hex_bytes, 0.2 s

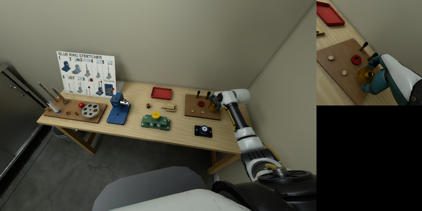R 361 665 516, 0 100 0, -12 0 99, 51, tips 15 13 125, 24 79 125, 6 79 125, -10 40 59, -21 40 54. Base. Camera 1543, 0 79 61, 100 0 0

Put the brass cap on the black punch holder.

9056A27927FB7F36429FF80080080080080080080080080080180D7EA8008047EF800800800
